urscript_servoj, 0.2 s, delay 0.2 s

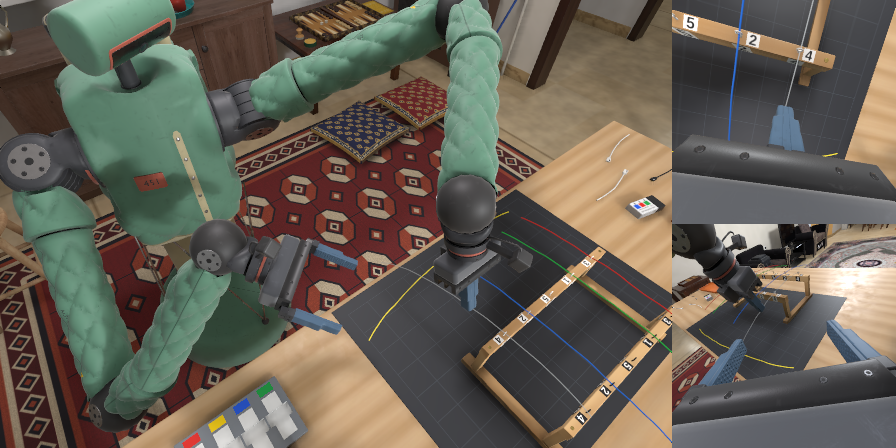R joints 53 5 -41 124 -150 81 24, 678 199 1036, 62 72 -31, 75 -66 0, 110. L joints -37 123 40 111 -82 67 54, 762 411 965, 32 5 -94, 16 -99 0, 0. Torso joints 458. Camera 960 50 1586, -58 29 -76, 46 89 -1
servoj([0.9231, 0.0789, -0.7186, 2.1575, -2.6221, 1.4054, 0.4247]) # right
rq_move(0) # right
servoj([-0.6439, 2.1500, 0.6920, 1.9338, -1.4357, 1.1655, 0.9342]) # left
rq_move(255) # left
set_torso([0.458])

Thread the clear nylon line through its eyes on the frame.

servoj([0.9245, 0.0780, -0.7184, 2.1575, -2.6215, 1.4065, 0.4251]) # right
servoj([-0.7273, 2.2374, 0.7410, 1.7441, -1.2820, 1.2342, 0.7950]) # left
